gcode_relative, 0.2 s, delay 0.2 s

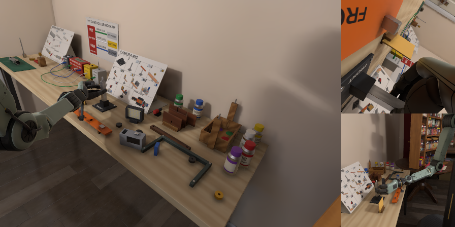R 210 683 905, 73 67 -12, -68 74 1, 16, tips 13 32 148, 30 67 150, 7 67 150, -14 52 68. Base. Camera 405 -323 1354, 18 85 -50, 98 -15 11

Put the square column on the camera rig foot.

G91 G1 X-0.3 Y0.0 Z0.4 A0.0 B0.0 C0.0 S20.3
M100 (thumb) 0.7 -1.2 0.1
M100 (index) 0.2 1.1 0.3
M100 (middle) 0.0 1.0 0.3
